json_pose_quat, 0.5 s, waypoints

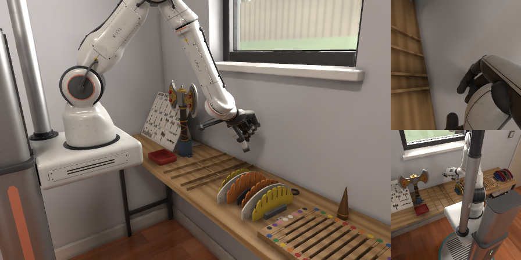R 651 -94 145, 43 -21 -88, 70 70 18, 28, tips 23 32 155, 23 101 156, 9 62 105, -14 58 94, -30 56 85. Base. Camera -131 -900 555, 52 80 -29, 83 -55 -4
{"arm": {"position": [0.651, -0.094, 0.145], "rotation": [0.247, 0.390, 0.887, -0.008], "gripper": 0.028, "thumb": [0.023, 0.032, 0.155], "index": [0.023, 0.101, 0.156], "middle": [0.009, 0.062, 0.105], "ring": [-0.014, 0.058, 0.094], "little": [-0.030, 0.056, 0.085]}, "base": [0.000, 0.000, 0.000]}

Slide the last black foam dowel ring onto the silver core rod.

{"arm": {"position": [0.691, -0.226, 0.074], "rotation": [0.256, 0.111, 0.960, 0.002], "ring": [-0.014, 0.057, 0.094], "little": [-0.029, 0.056, 0.085]}}
